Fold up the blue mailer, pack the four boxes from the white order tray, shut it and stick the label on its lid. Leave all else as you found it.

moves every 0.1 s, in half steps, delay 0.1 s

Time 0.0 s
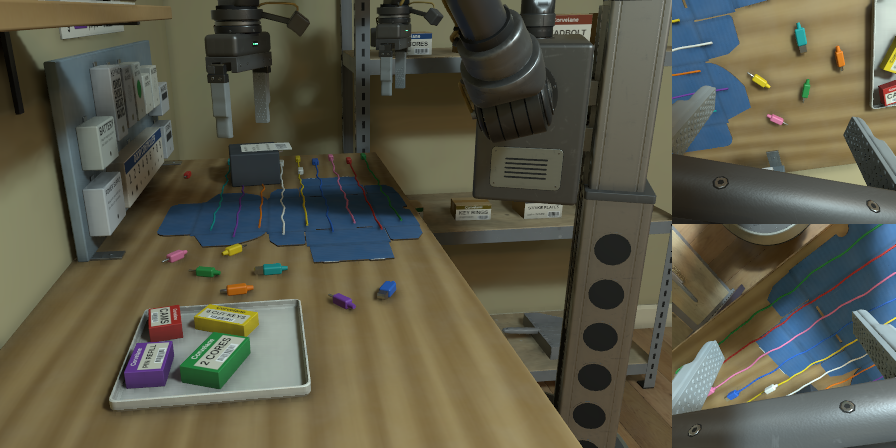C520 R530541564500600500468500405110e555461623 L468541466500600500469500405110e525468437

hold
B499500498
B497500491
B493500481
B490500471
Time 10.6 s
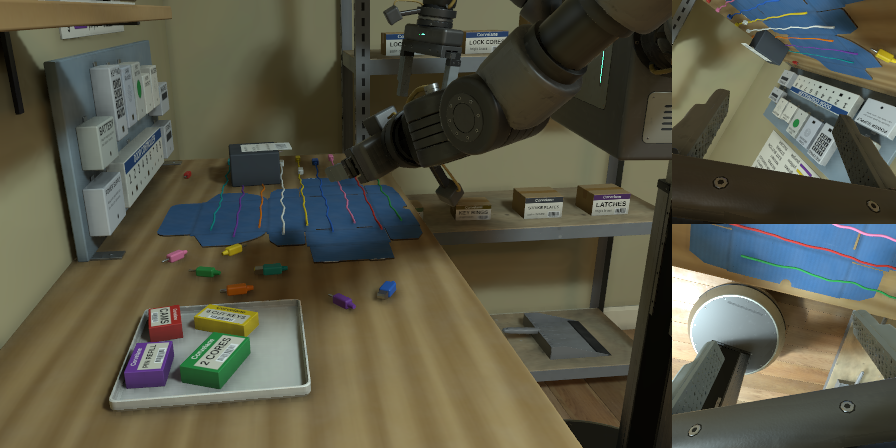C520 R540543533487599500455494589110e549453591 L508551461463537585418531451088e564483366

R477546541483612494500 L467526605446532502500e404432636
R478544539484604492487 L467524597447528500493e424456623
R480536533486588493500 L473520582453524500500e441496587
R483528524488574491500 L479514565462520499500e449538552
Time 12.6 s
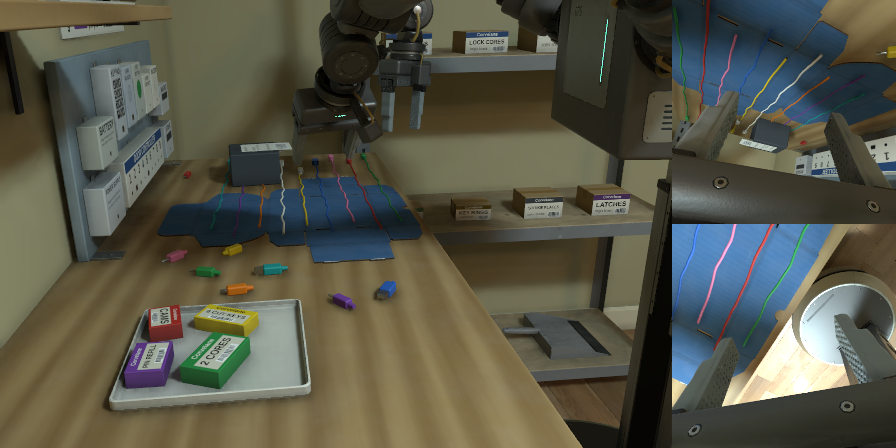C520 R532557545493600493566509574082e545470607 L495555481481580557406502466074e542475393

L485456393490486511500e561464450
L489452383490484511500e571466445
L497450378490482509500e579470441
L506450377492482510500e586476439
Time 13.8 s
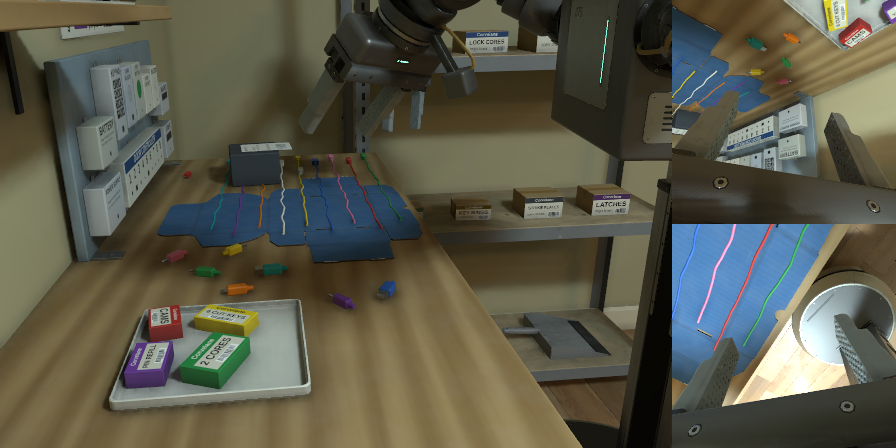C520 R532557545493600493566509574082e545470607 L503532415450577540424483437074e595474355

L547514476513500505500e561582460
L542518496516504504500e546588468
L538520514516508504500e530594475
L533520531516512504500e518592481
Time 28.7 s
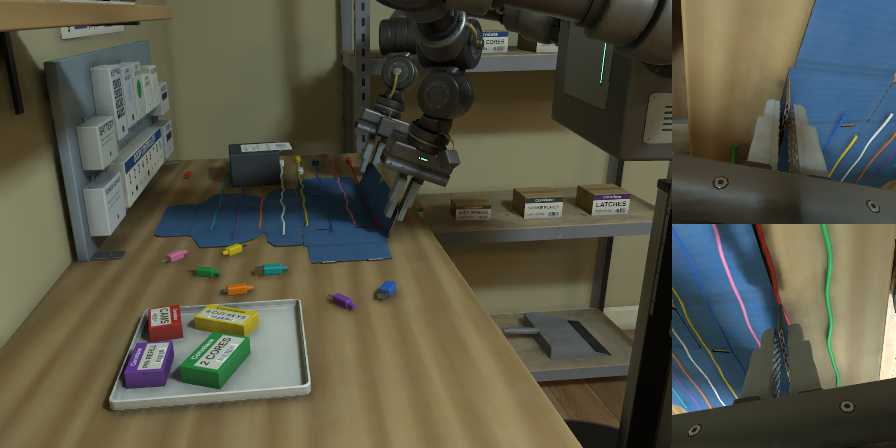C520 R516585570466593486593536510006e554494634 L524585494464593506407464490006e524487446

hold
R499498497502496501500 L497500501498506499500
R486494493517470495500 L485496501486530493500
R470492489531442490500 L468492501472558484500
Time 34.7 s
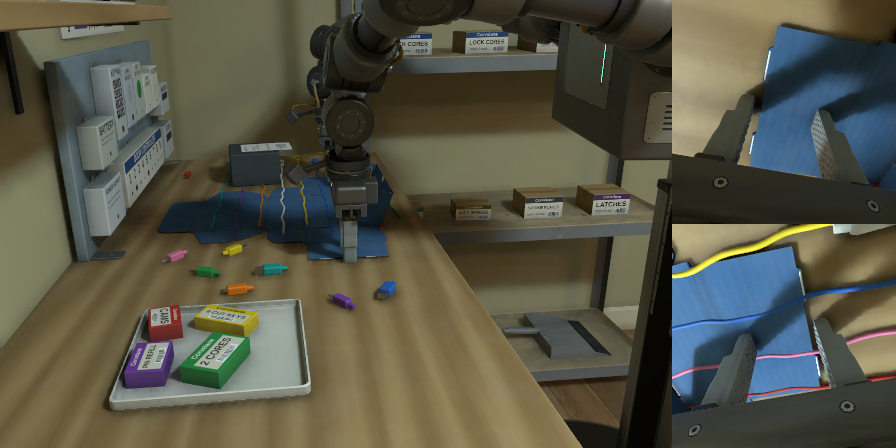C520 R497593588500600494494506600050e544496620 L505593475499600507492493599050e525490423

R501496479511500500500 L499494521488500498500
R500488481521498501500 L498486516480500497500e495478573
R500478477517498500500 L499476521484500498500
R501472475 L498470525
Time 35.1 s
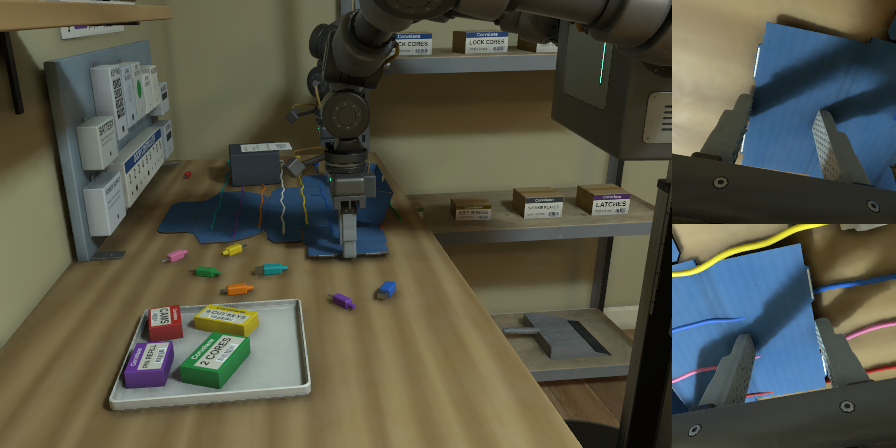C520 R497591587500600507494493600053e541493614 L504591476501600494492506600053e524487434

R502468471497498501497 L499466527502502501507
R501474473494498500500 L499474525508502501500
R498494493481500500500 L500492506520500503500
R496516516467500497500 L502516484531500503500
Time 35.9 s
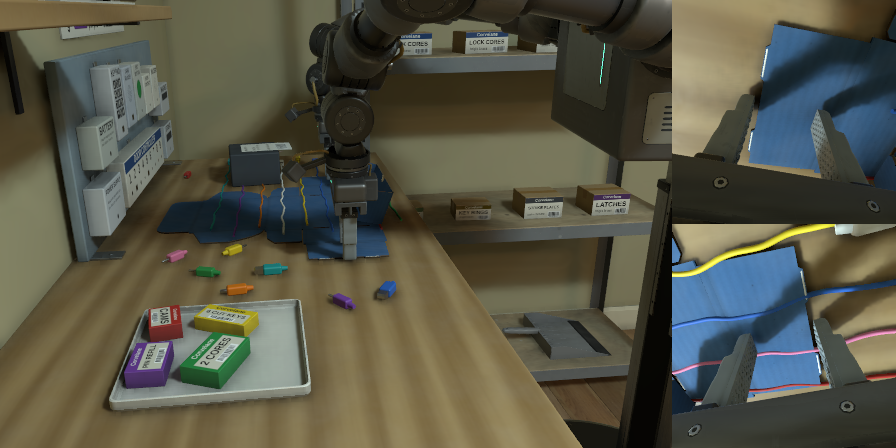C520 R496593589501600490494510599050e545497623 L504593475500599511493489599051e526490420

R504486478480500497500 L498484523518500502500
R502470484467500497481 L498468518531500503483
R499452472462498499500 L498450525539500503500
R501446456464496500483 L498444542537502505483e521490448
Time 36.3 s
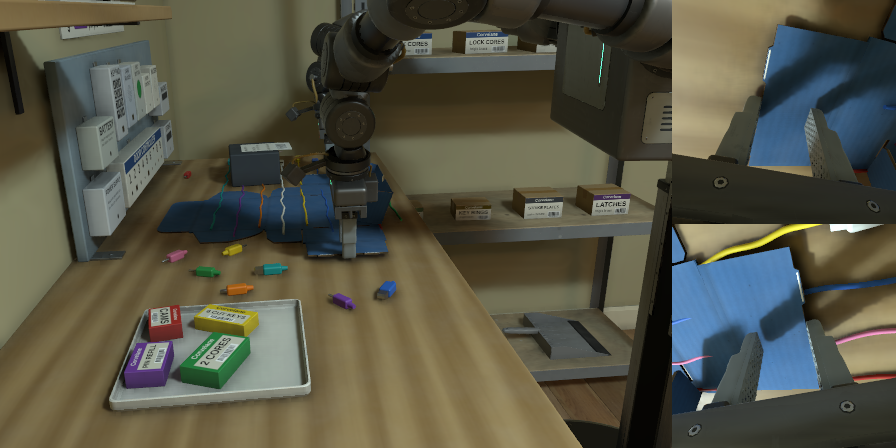C520 R497590589502598479495521598039e547497626 L504590475499598520492480598039e527491414

R503456446475498499500 L497456550526502503500e509492480
R502480458490500498491 L496480541510500502491
R497490473502502505500 L494490530496498505500
R500498483513504511495 L498496518484496509494
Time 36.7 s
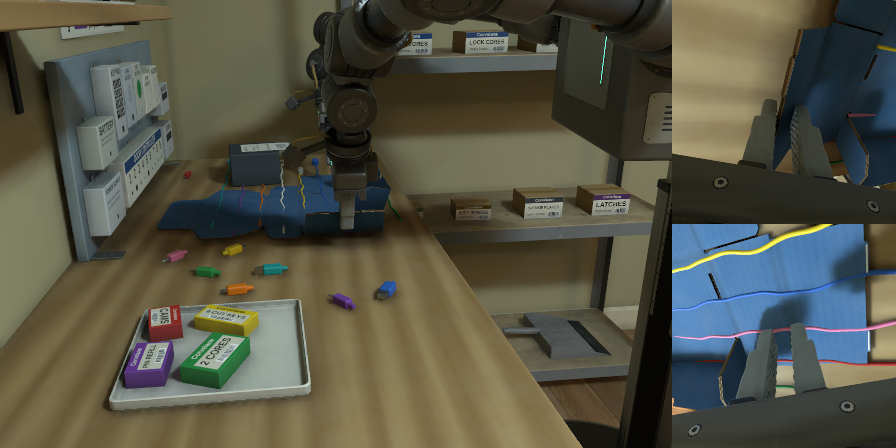C520 R497583580501595468494532595014e549495629 L504583483497595532493468594014e529488410

R505496487522504514500 L502496511475496510500
R504494489529502513493 L503494510469498508500
R500494494529500508500e481466463 L500496506469498504500
R497498497524500504500 L497498503474500501500
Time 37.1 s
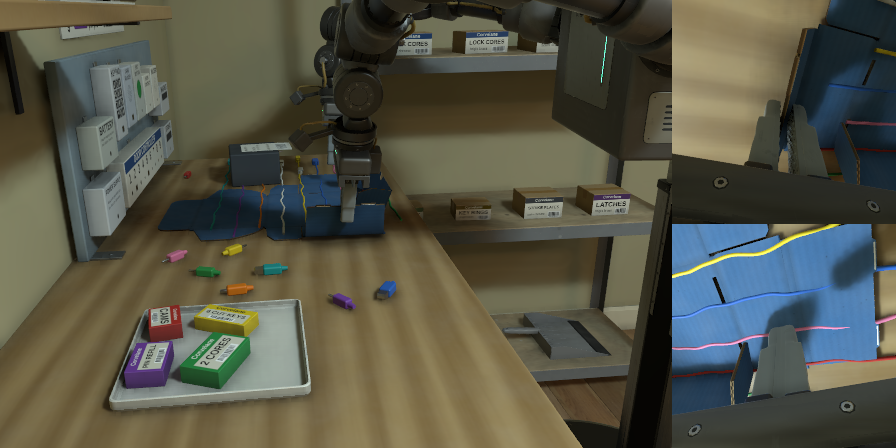C520 R497582578493598482493517598000e548493627 L504581485491598517493482598009e527484419

R499498502514500503500 L498500499485500501500
hold
hold
R501500498
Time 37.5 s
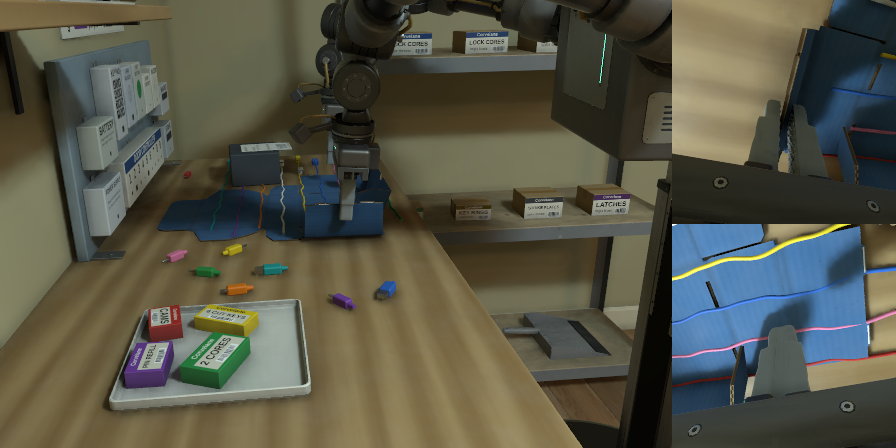C520 R497581578492599491493509599000e546489622 L504581485491599509493491599009e526482428

hold
hold
hold
R500502500 L498502499
hold
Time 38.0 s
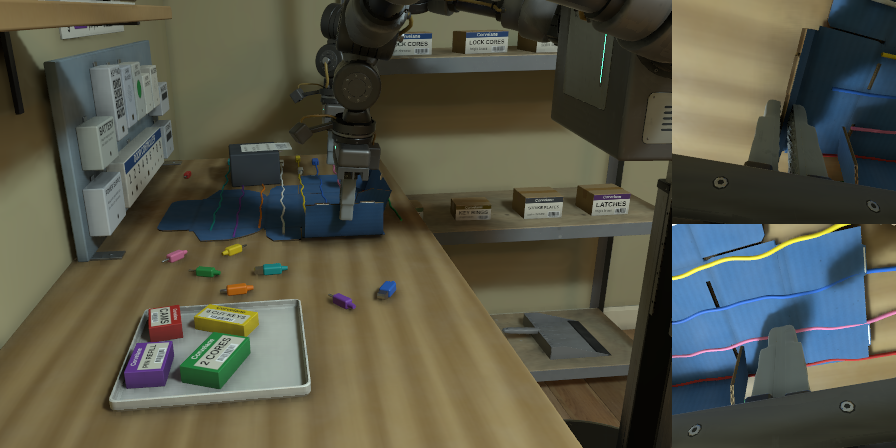C520 R497582578492599490493509599000e546489622 L504581485491599509493491599009e526482428

L500502500498500499500
R498500499
hold
L500500500
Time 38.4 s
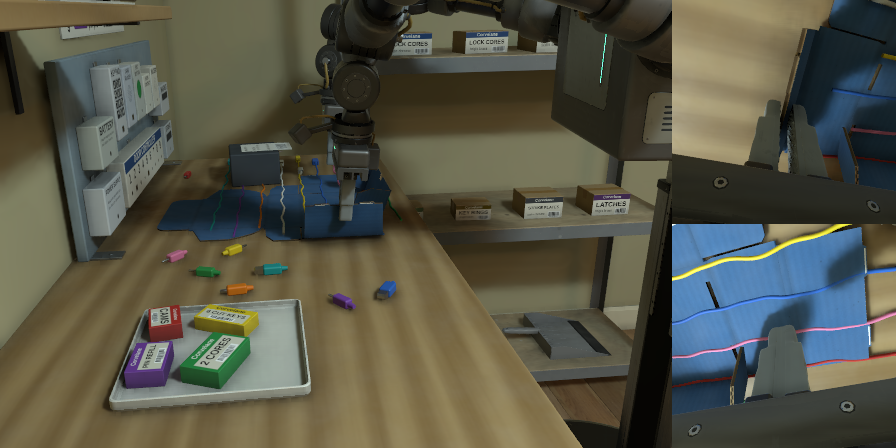C520 R497582578492599490493509599000e546489622 L504581485491599508493491599009e526482429

R499498502500500500518
R501496504
R498496516501500496531 L500500500500500500504
R498502535500500494500
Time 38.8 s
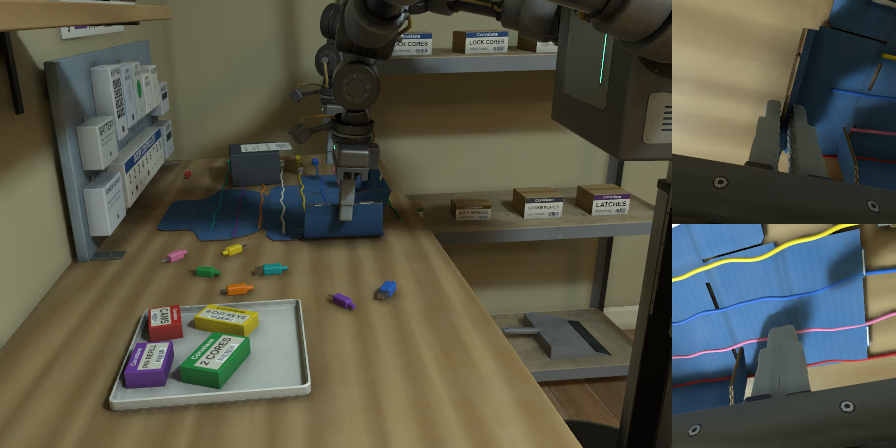C520 R497581579492599490493509599006e546489622 L503581485491599508493491599009e526482429

R496508554499502491529 L499510502497500497500
R497512563500502489500 L497526508492502493500
R496520558502500490509 L495538515490502488497
R496536545505500493500 L492544516488502487500
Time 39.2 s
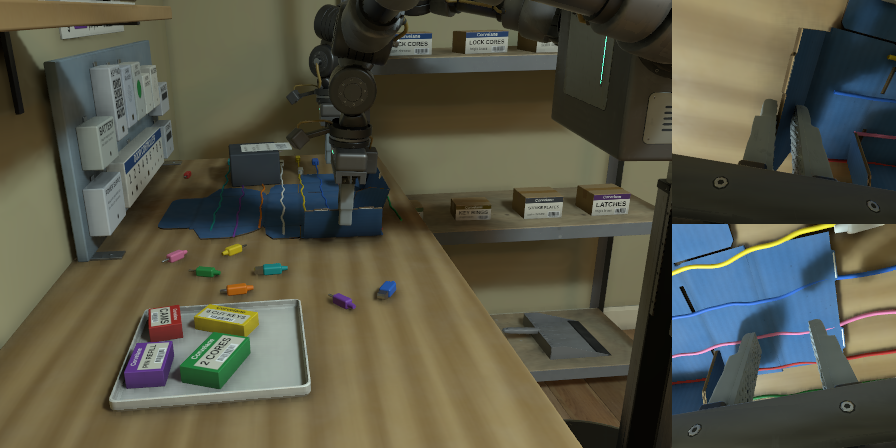C520 R496583590499600491494509599050e547491624 L503585487495600505493495600016e525484433

R496538528506500496500 L494546511490502488500
R495526513 L495552507
L499558504
L498560506
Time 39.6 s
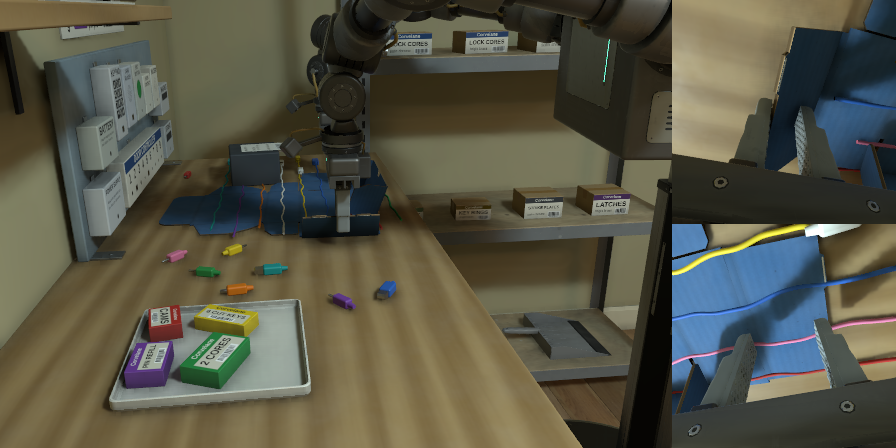C520 R497588593501600493494507600050e546493623 L503587487499600501493499600023e524486438

R494504504500500500500 L498558512
R492508505 L492506505498500499500 B500500500
L492504505498500499500
R490508503499500497500
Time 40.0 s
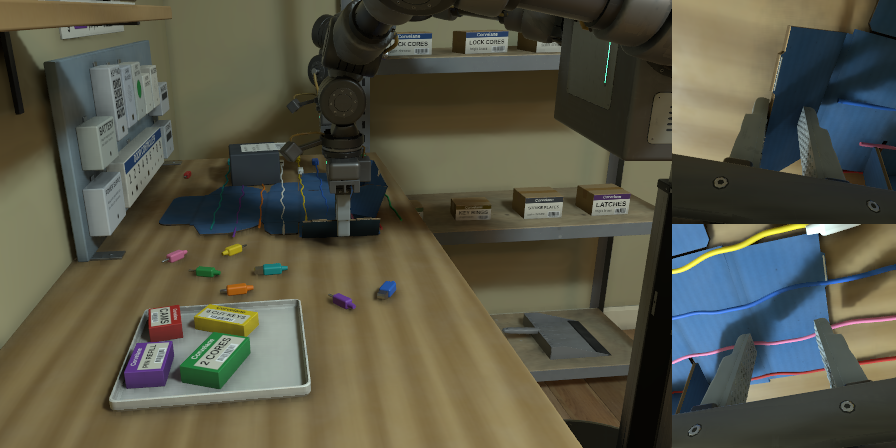C520 R496588594500600493494507600050e546494624 L502587487499600504494496600023e524488436

hold
hold
hold
R496504501 L497516497
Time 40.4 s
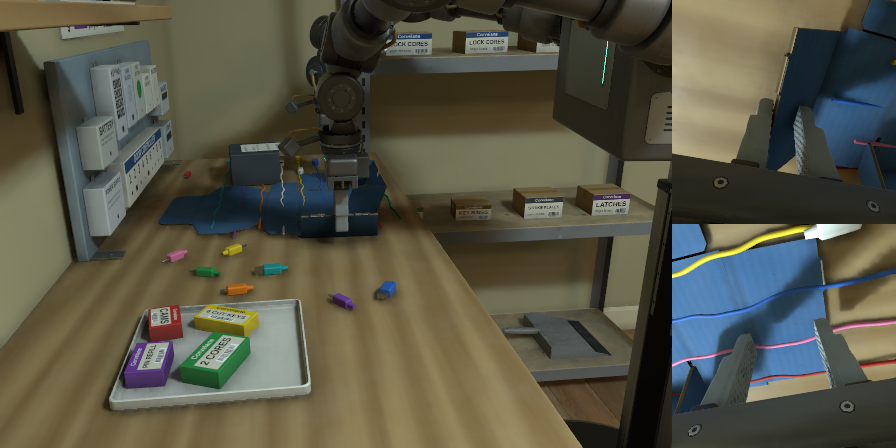C520 R496588594501600493494507600050e546494623 L502587487499600503494497600020e524487436

L499514497
L499512497
L499510497
L499508497
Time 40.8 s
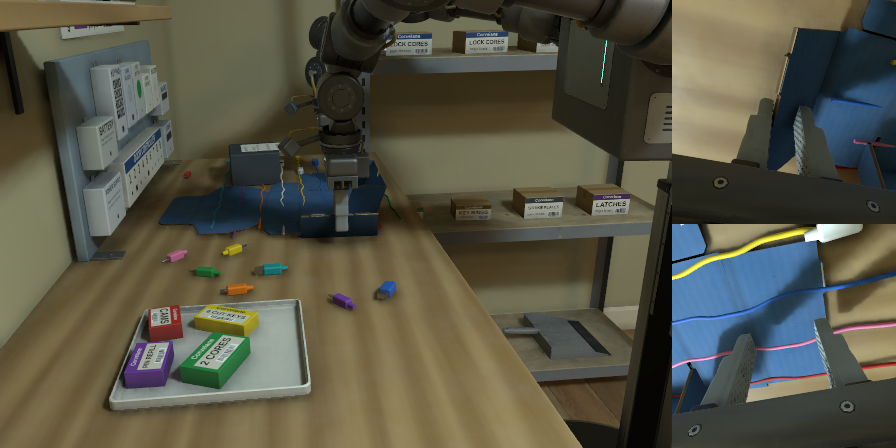C520 R496589594501600493494507600050e546494623 L502586487499600504494496600020e524486436

L499506496
hold
L500506494
L500504494
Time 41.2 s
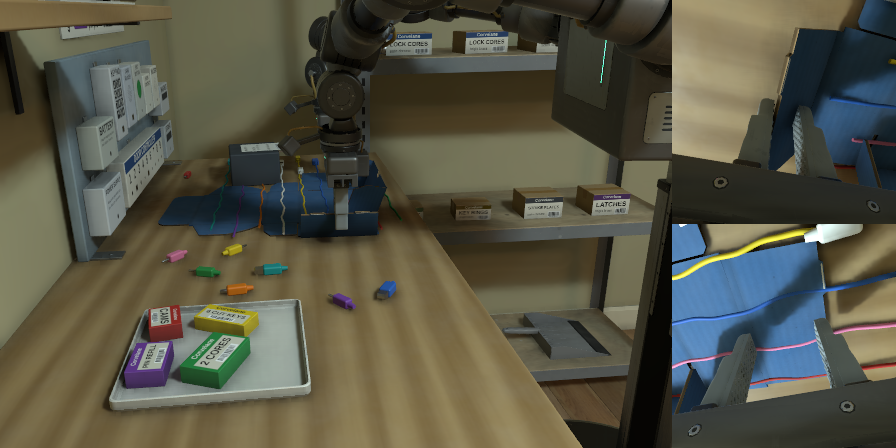C520 R496589594501600493494507600050e546494623 L502586488499600504494496600018e524486436

R499500496 L500502494494500498500
R502500490 L500498494491500497500
R502500484500498500500 L500496494490500498490
R502500482 L500496494492500499500
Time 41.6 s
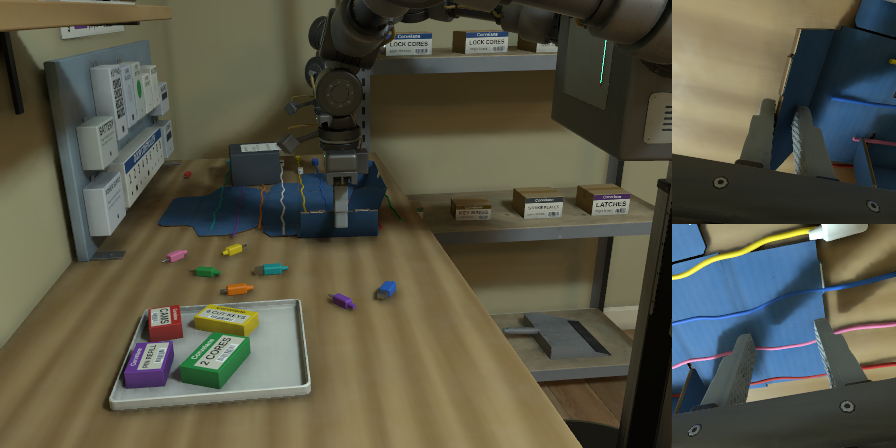C520 R496589592501600493494507600050e545494623 L502585487500600500494500600016e525485438

R502500482502496501500 L503498491
R502498482 L513502481496498499500
R500498481 L522504476496496499500
R500500481500498500500 L526504475496494499500
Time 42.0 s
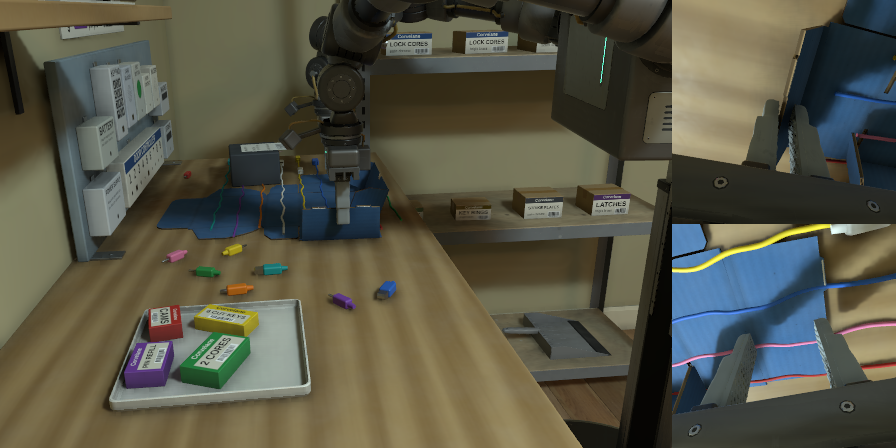C520 R496588589501600494492506599050e544493621 L504584485500600500493500600011e525484436

R501500485 L522506480496494499496
R501500492 L515506488498496499504
hold
hold
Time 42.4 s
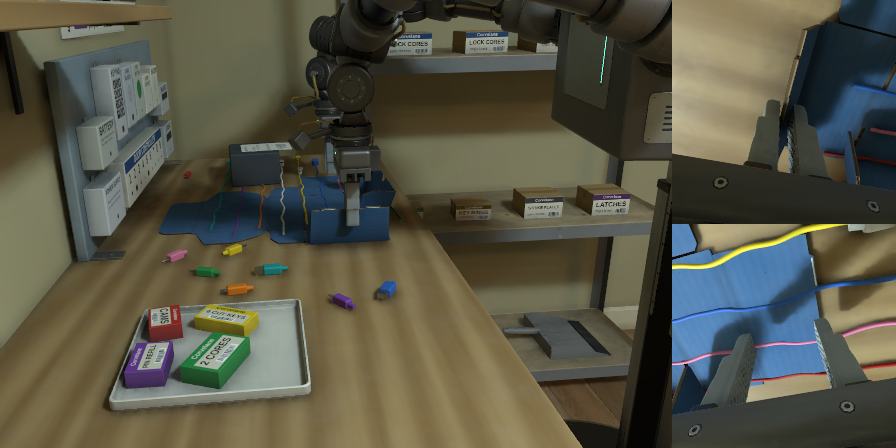C520 R497588587501600494491507599050e544493620 L506583483500600500490500600009e525483433

hold
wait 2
R498500506 L501518498
R497500509499498502500 L499528502496498499500
R493502512 L500540506
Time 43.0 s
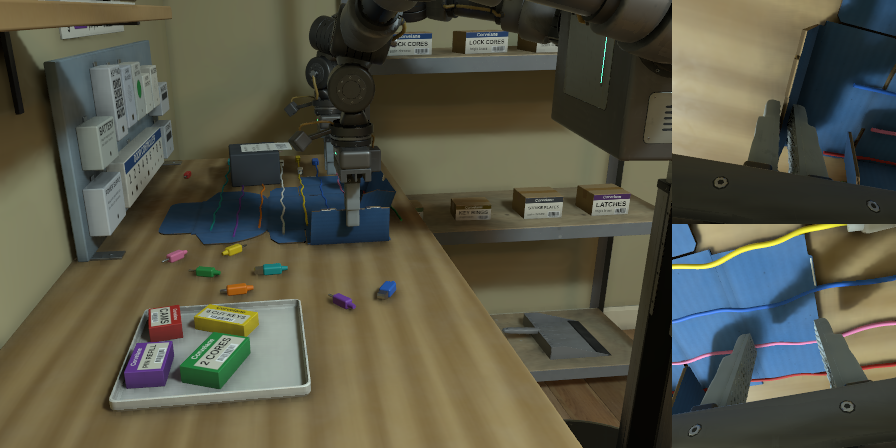C520 R497588587501600493491507599050e544493621 L506584483500600499490501599009e525484434

R491504514 L498548510
R488508515 L499556508
R491508512 L499552504
R495508507 L499536502
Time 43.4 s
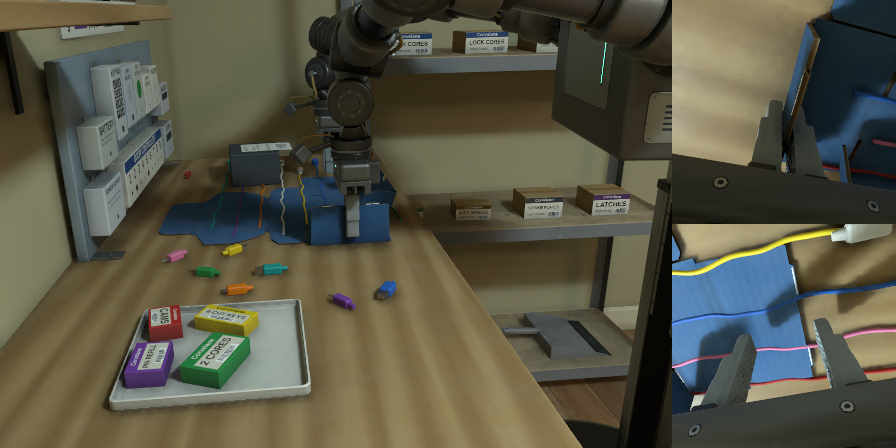C520 R495589590500600493490507599050e545494622 L506592486501600499489501599005e524490437

R499508502500498500500 L502522501500500500490
L503518499500500500503
R500506500
R498502499 L498502499500500500500
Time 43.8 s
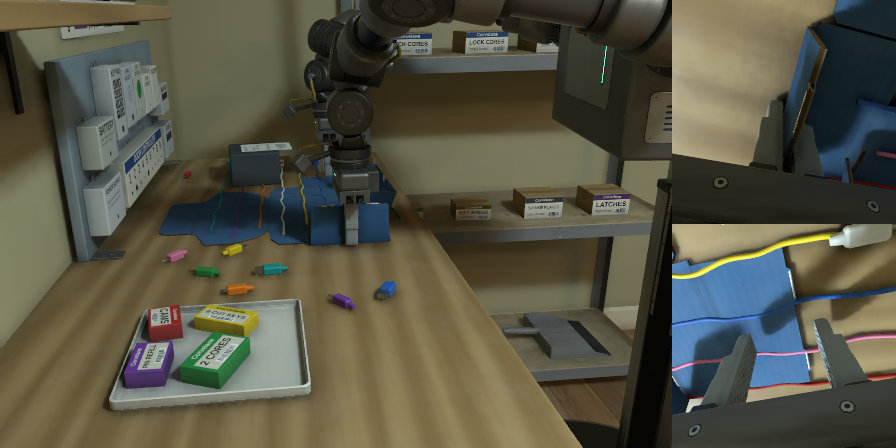C520 R495590591500600493489507599050e544495621 L506593486500600499489501599005e523491438

hold
L497502501
hold
hold
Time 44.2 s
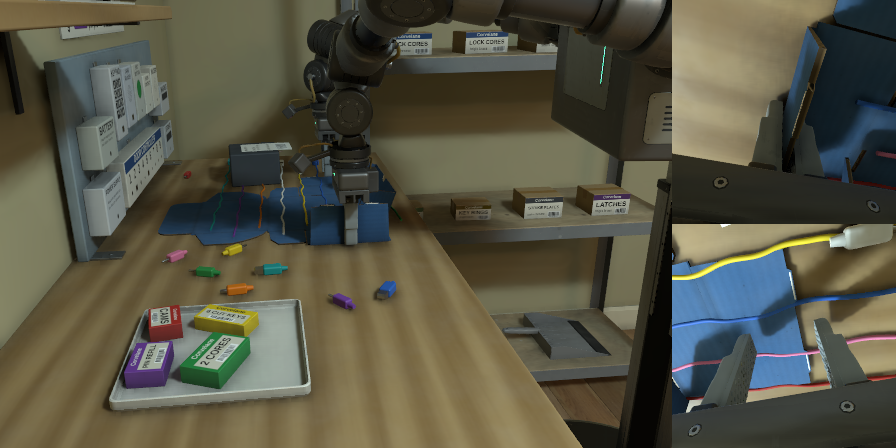C520 R495590590500600493489507599050e544495621 L506593486500600499489501599005e523491437

R497502501 L501512503
L502518505503500499500
L502520505
hold
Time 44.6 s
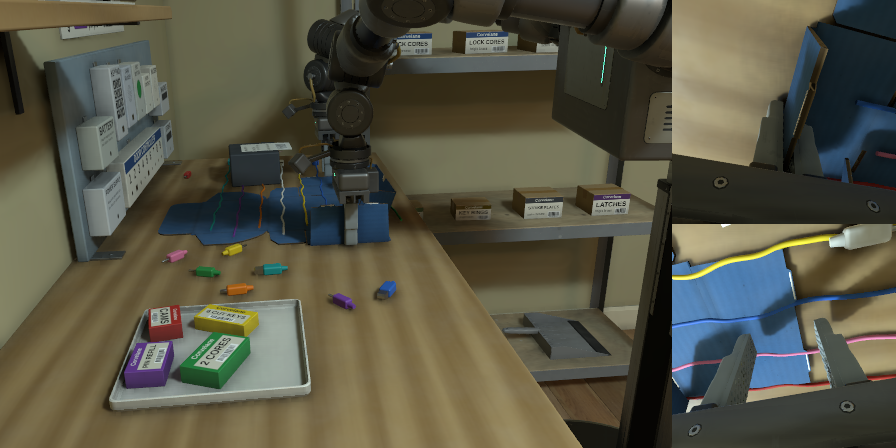C520 R495590590500600493489507599050e544495621 L506593486500600500489500599004e523491437

hold
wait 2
R497502501
R495502502
hold
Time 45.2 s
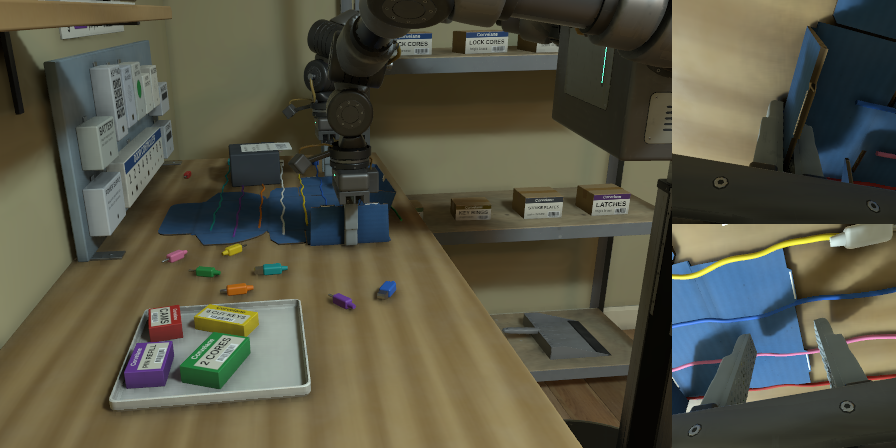C520 R495590590500600493489507599050e544495621 L506593486500600500489500599004e523491437

R497504503
hold
hold
hold
R496514494501502498500 L502520505
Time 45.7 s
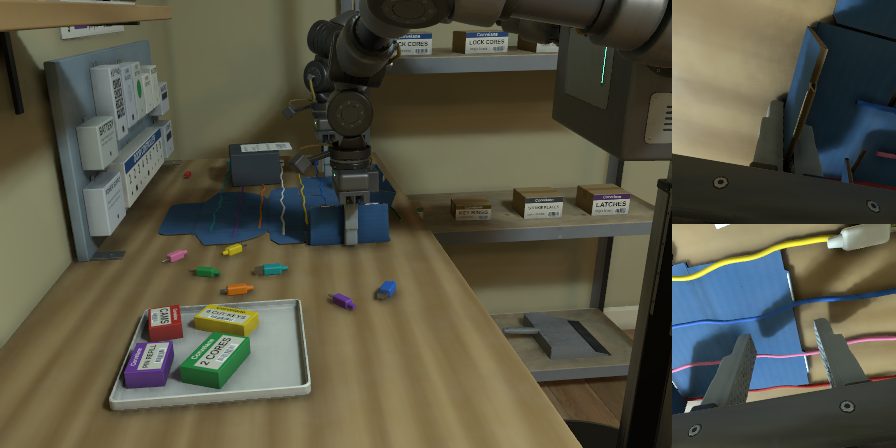C520 R495590591500600493489507599050e544495621 L506593486500600500489500599004e523491437

R495526490
R497524486
R499512485 L502520507
R500508481 L501520509
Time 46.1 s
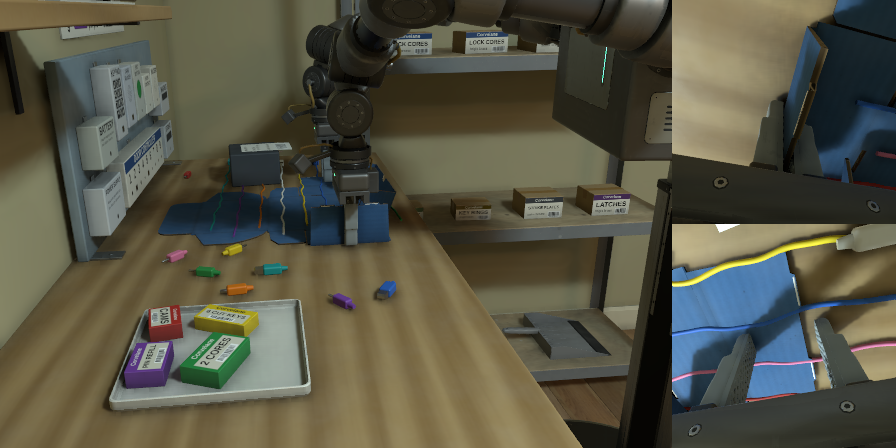C520 R495593589501600494491506599052e543497619 L506593486500600499489501599004e523491437

R500506477 L502520513
R499500478511498500500 L501520515
R499490485521498501500 L501520515
R500480481518498502500
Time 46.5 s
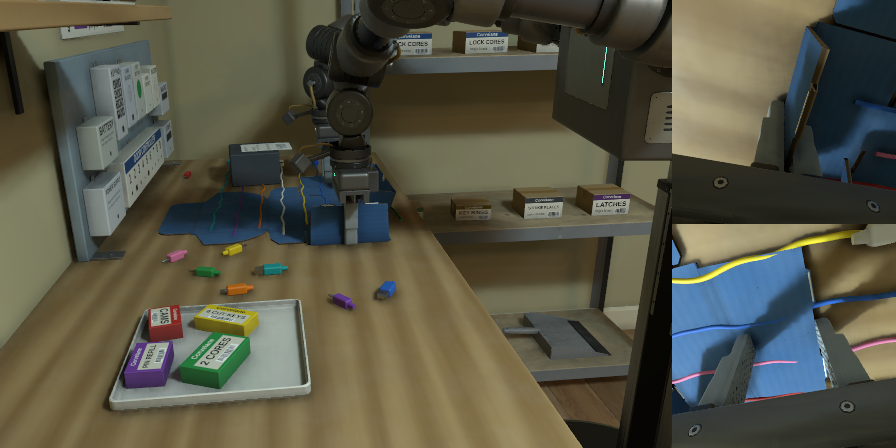C520 R495592587500600502490498599053e540495615 L506593486500600498489502599003e523491438

R500474477 L501520515504502499500
R499474474
R500478477492500497506
R498488495484500496500 L500520511
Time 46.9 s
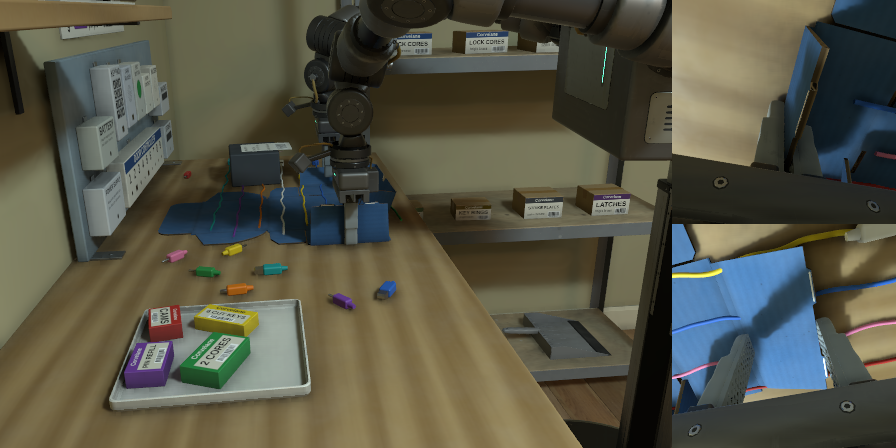C520 R495587586499600508490492599054e540492613 L506593486500600498489502599003e523491439

R495504515476498496500 L502520507
R494528530474500497500 L502520505
R493542531475500497500 L501520503
R495532519485500499500
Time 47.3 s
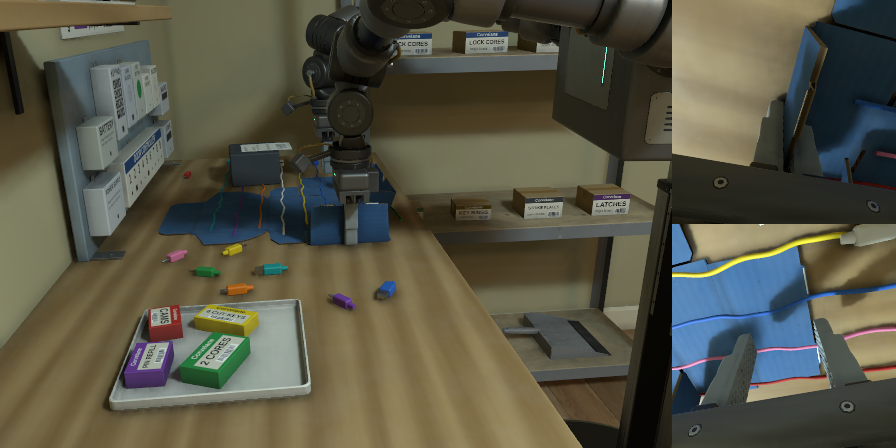C520 R495590590501600492490508599050e544496621 L506593486500600499490501599004e523491437

R495514507
hold
R498502499
hold
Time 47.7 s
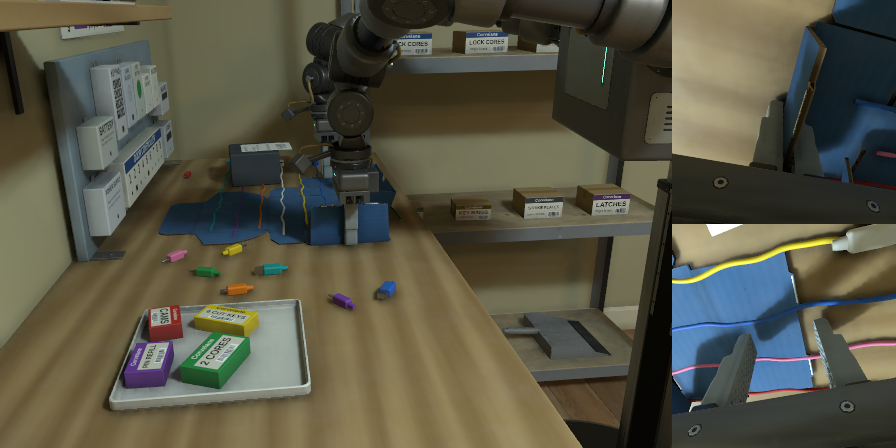C520 R494592590501599490490510599050e544497622 L506593486500600500490500599005e523491437

R497510501504500499500
R499520497511500500500
R499524491513500500500
R500516487508500501500
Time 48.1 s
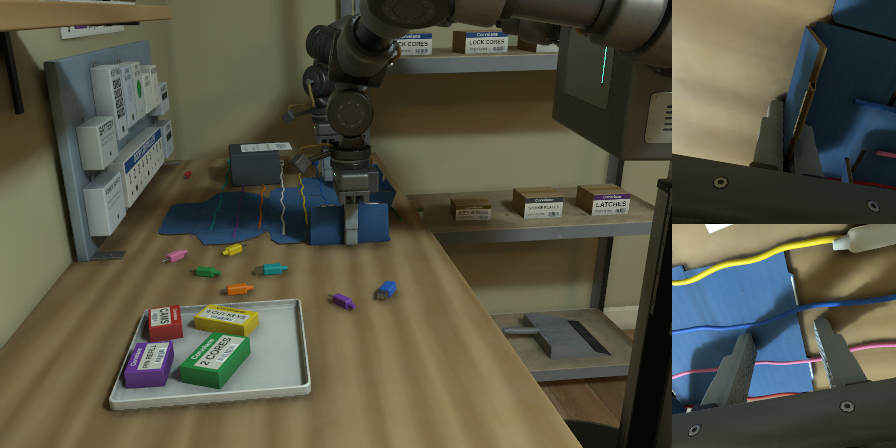C520 R495593590501600494490506599050e543497620 L506593486500600500490500599004e523491437

R500514481 L502520505
R502516477 L501520509
R502516477 L500520511
R500516483
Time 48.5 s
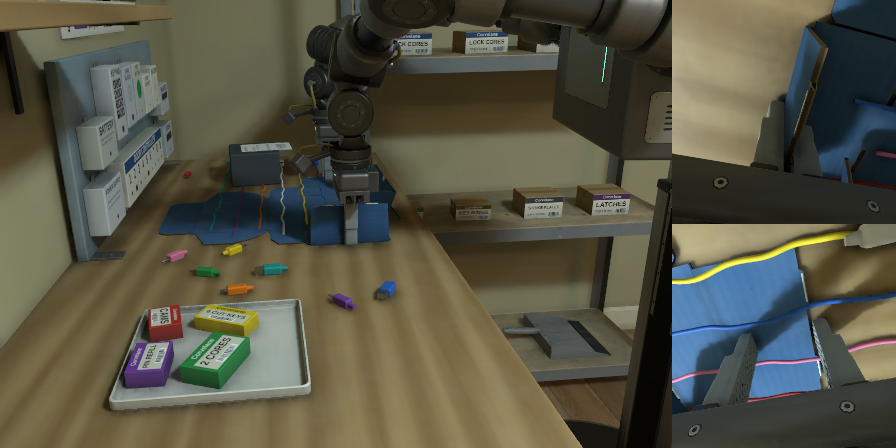C520 R495593588500600497490503599048e542497619 L506593486499600499490501599004e523491437

hold
hold
R498514495494500498500 L501520509
R497512497490498498500 L502520507
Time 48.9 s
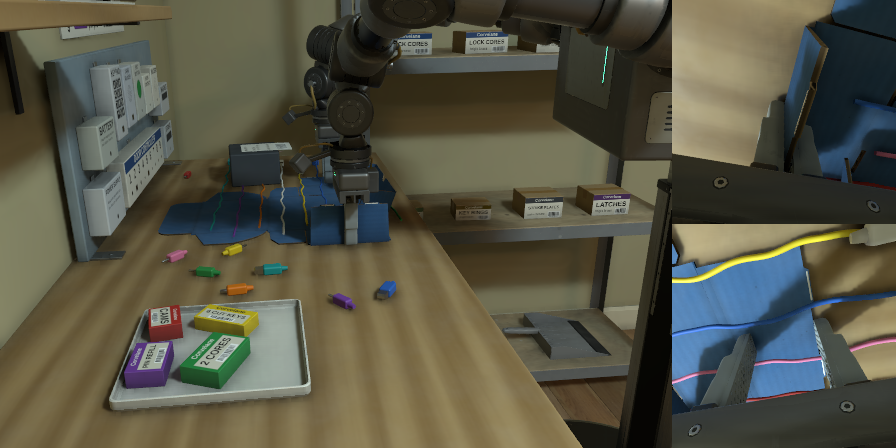C520 R495593588500600497490503599050e542497618 L506593486499600499490501599003e523491438

R497510490490498498500 L500520511
R500510483 L500520517
R499508480 L500520519
R499504480494500498500 L499520521
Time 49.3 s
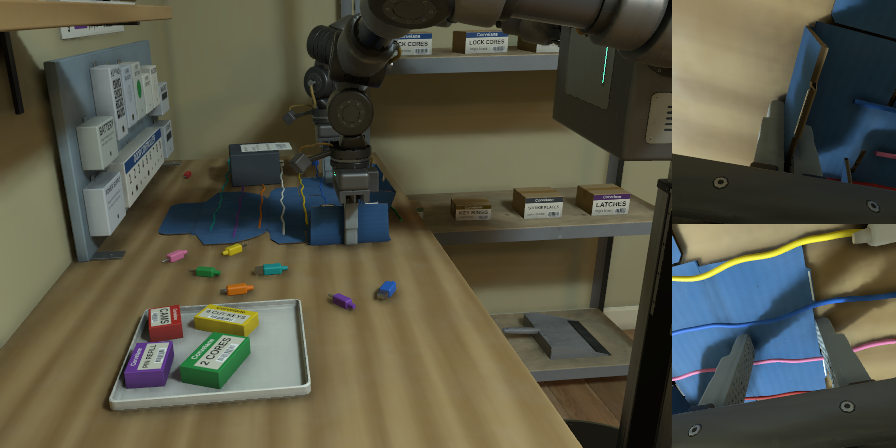C520 R495593587500600495490505599054e542498619 L506593487500600498489502599003e523491438

R499494480
R499484478
R498474476492498499506
R499468474e501478496
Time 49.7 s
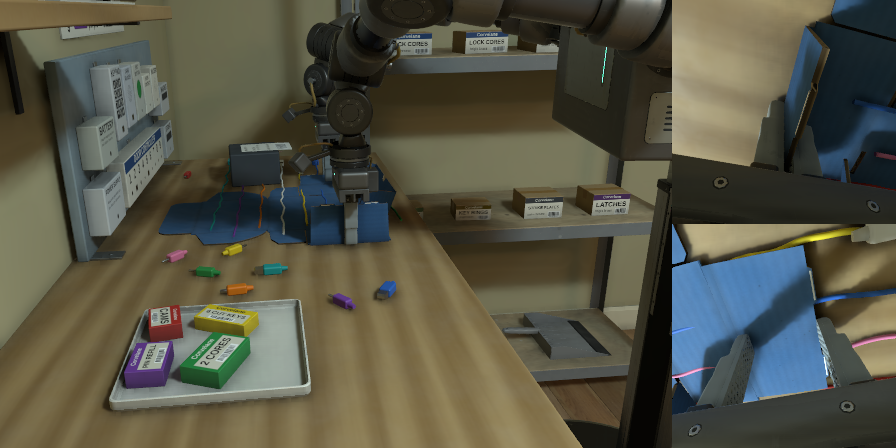C520 R495591587501600495491505599055e542497619 L506593487500600497489503599003e523491439

R499466468e500476494 L500520517
R498470470e501480496 L501520515
R496484488 L501520509
R493502512 L502520505
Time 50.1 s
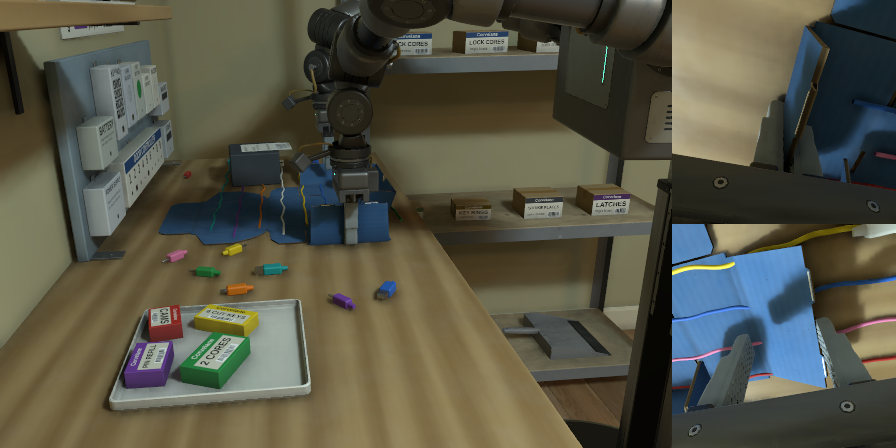C520 R496584585501600495490505599053e543492618 L506593487500600498489502599004e523491439

R493526531492500499500 L501520503
R493538538492500499500 L502520501
R494532528
hold
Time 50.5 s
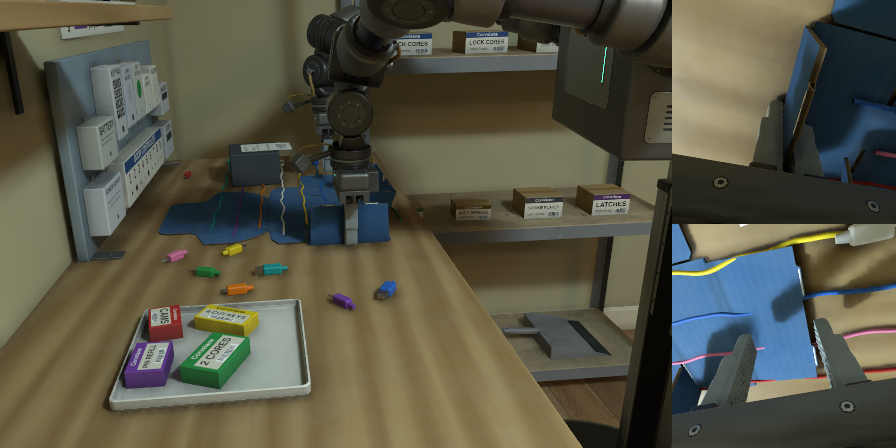C520 R495588590501599490490510599050e544494622 L506593487500600500490500599005e523491437

hold
hold
hold
R499520496
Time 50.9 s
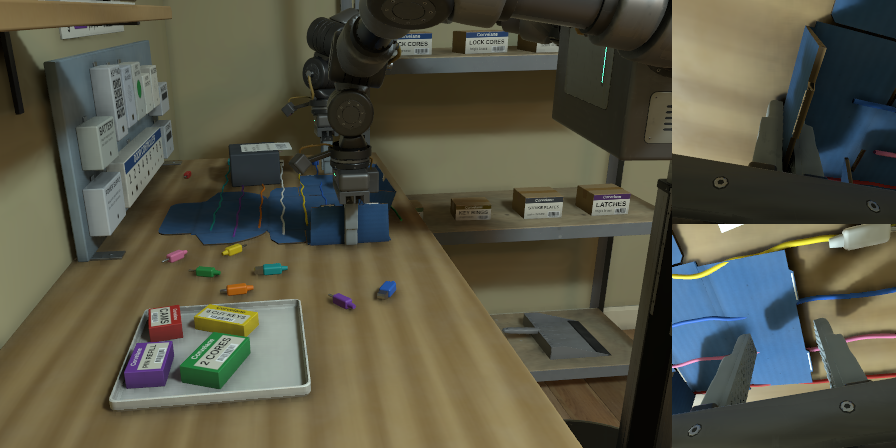C520 R495589591501599490490510599050e545495622 L506593487499600500490500599005e523491437

R500536489
R501532479498500499500 L501520504
R500510477494500498494 L502520507
R500490477480500497500
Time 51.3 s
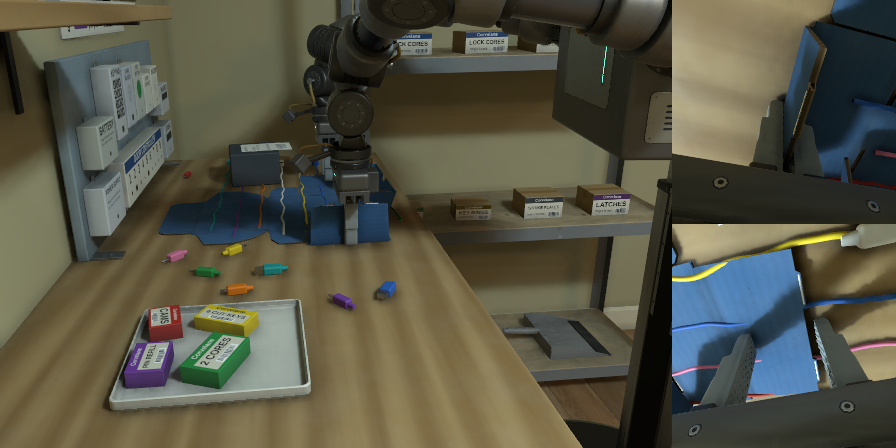C520 R495593588501599489490511599051e544498621 L506593487499600500490500599004e523492437

R499474485468500495481 L501520509
R499456478461500496500 L502520507
R501452462467498497485 L502520507
R500462453477498498500 L501520504
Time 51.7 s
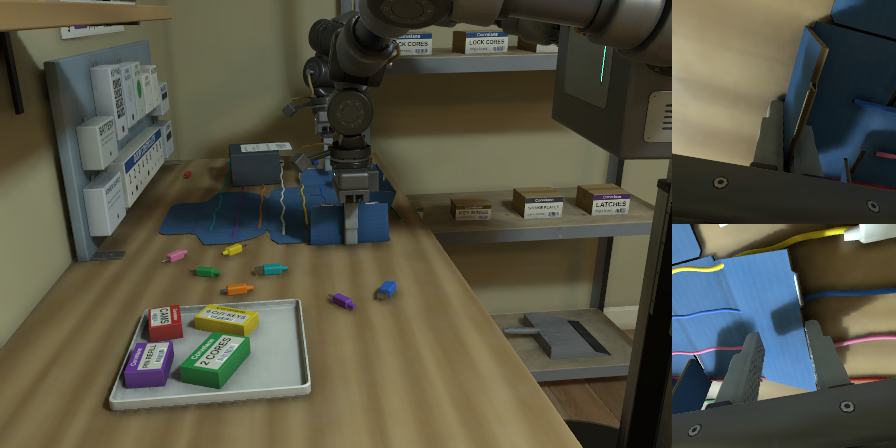C520 R496585587503596471491530595023e548497628 L506593487500600498490502599004e523491438

R500480453490500498491 L501520503
R499492472502502505500
R500500483513504511494
R500502487522504515500 L502520501
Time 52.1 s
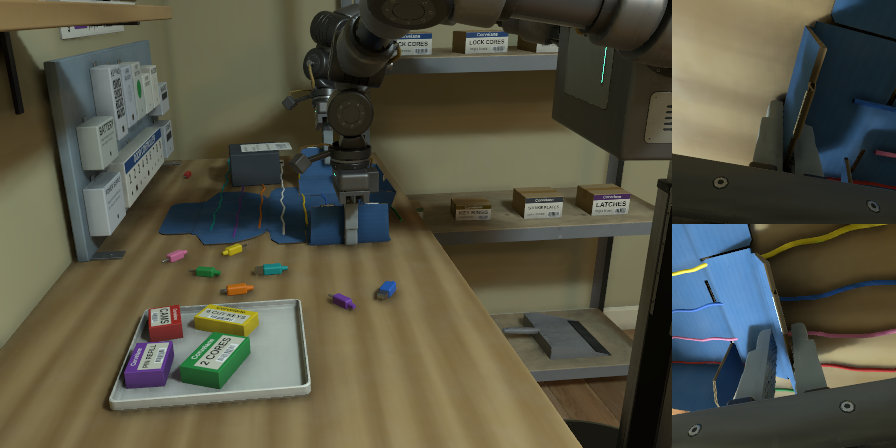C520 R496583580501595469490531595010e548496627 L506593487500600500490500599004e523492437

R500498489529502513500
R498496493528500510495e484470469
R497498497523500506492
R496500505514502503500
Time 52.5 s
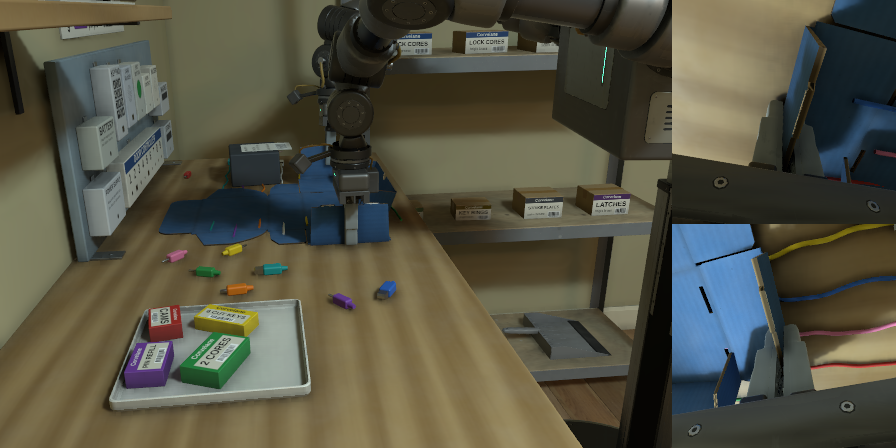C520 R496582578493599486490514599002e546493624 L506593487500600500490500599005e523492437

hold
R495504507504500501500
hold
hold
